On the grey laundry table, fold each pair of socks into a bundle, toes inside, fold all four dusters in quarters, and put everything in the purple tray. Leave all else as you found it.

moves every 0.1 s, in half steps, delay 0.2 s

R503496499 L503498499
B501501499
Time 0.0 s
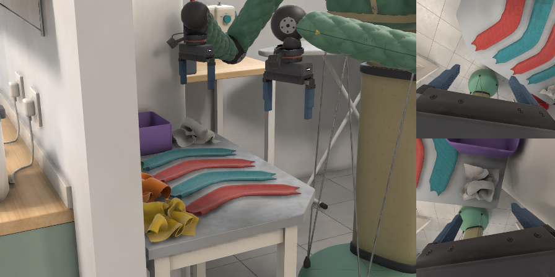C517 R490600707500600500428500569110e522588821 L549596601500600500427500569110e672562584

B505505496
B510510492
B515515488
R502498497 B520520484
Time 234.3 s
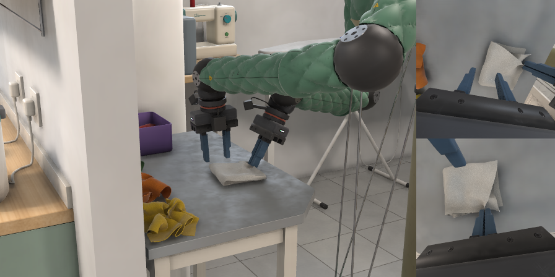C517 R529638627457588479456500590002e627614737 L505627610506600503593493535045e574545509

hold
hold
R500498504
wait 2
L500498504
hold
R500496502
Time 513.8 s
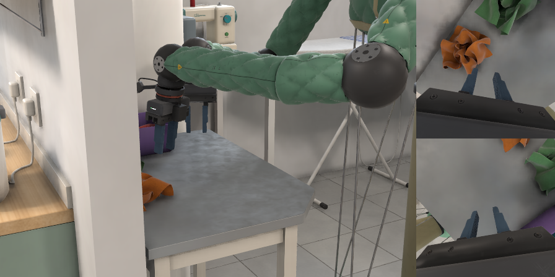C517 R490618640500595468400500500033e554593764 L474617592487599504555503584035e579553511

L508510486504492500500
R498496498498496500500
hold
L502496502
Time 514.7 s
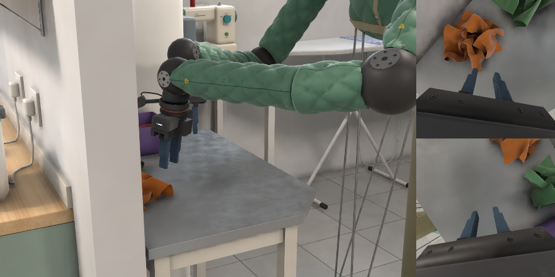C517 R485618636504594466401500488033e548591760 L476622586488599507548500588035e585555508

hold
L502496502
hold
L502500500500494500500
L502508496498484496500
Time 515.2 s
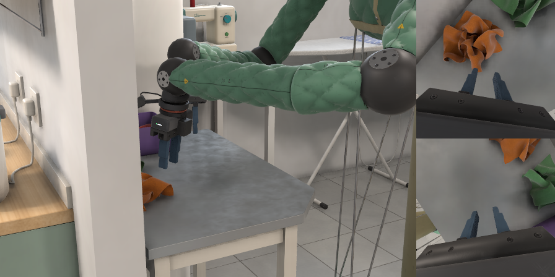C517 R485618637504594466401500488033e548591761 L476622586488599506548500588035e585555508

L504514494498476494500
L504518492498472494500
L504522490498472494503
L504522492498474494500
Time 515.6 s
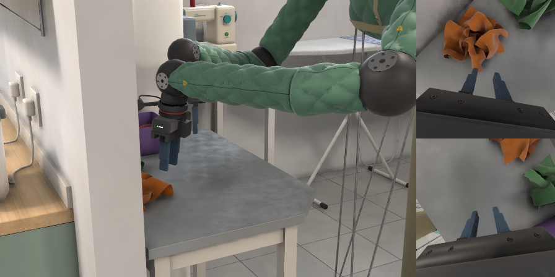C517 R485618637504594466401500489033e548591761 L476624585489599505538500592035e585557510

L504522494496474494505e487510520
L502524494496474494500
L502522496498480494500
L502524498
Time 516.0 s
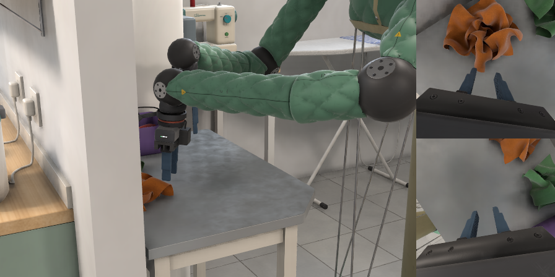C517 R485618636504594466401500489033e549591761 L477629583494600501519500598040e585559512

L500526502500498500500
L500528502
L500524500
L500518500
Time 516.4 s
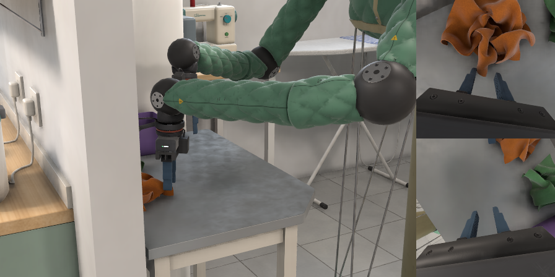C517 R485618637504594466401500488033e549591761 L477635583496600500510500600040e584562515

L500510500
hold
hold
hold
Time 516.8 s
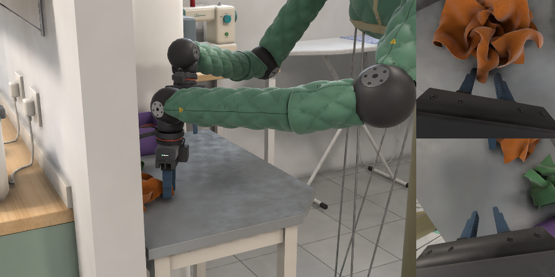C517 R485618637504594466401500488033e549591761 L476640583496600500510500600040e584564516

L502498502500500500492
hold
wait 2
L502496500500500500492
hold
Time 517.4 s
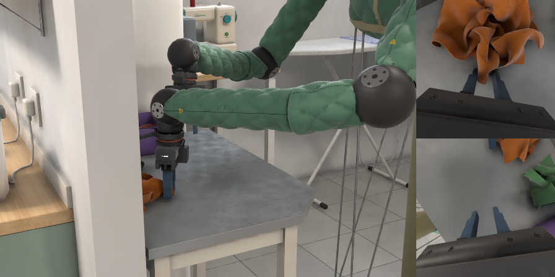C517 R485618637504594466401500488033e549591761 L476640583496600500510500600032e584564517

hold
hold
L500498500500500500492
hold
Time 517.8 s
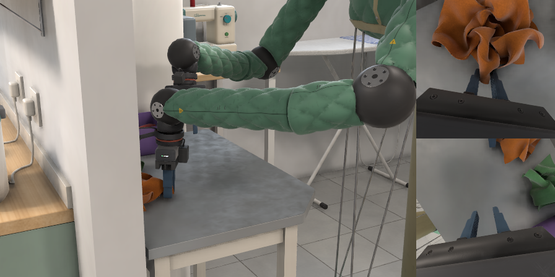C517 R485618637504594466401500488033e549591761 L476640583496600500510500600024e584564516

L502496500
hold
hold
hold
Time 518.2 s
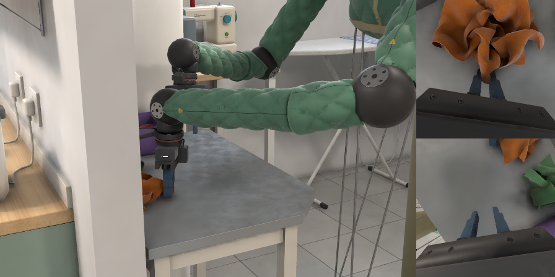C517 R485618637504594466401500488033e549591761 L476640583496600500510500600016e584564517

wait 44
L502498500500500500492
hold
hold
hold
L502496500500500502495
L502496500500500502495
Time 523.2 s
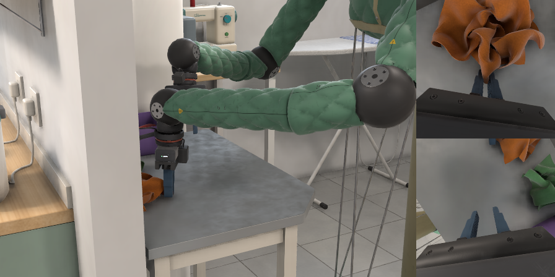C517 R485618637504594466401500488033e549591761 L476640583497600500510500600010e584564516

hold
hold
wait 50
R496498492502498500500 L504494500500508506500
R491500484502496500500 L506490498502518512500
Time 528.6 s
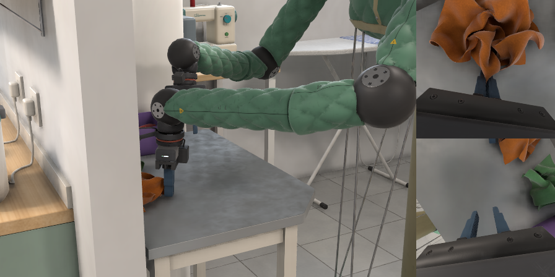C517 R485618637504594466401500488033e549591761 L476640583496600500510500600003e585564516

R487502476502496500500 L508488494504522514500
R483502473502496502500 L508486496503522516500
R481502471502496502500 L508486494503522516500
R481502469502496500500 L508486496506522514500
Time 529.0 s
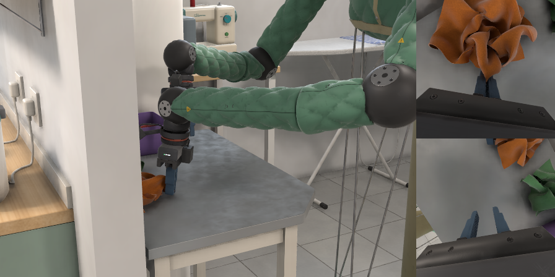C517 R483619633505594468401500486033e546590757 L477639582488599503522500598003e588563513

R481504469502494500500 L508488494508524514500
R481506467504494500500 L510490494508528514500
R483506465 L510490492510528514500e519484475
R481506461502498502500 L508488492510530514500e519484477
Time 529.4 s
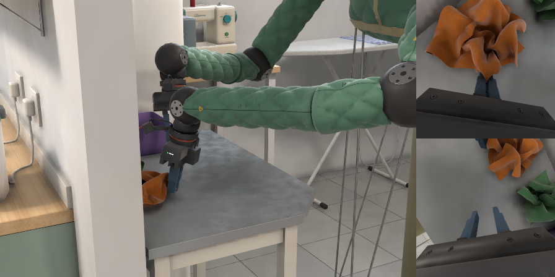C517 R478620626506595469402500482033e541590750 L479637581478597510539499592003e594561507

R482510455504498502500 L508488490510530514500e521488479
R480512451 L510490494510530514500e521490483
R482514451504500502500 L510492492510530514500
R482514453504498502500 L508492494512530514500
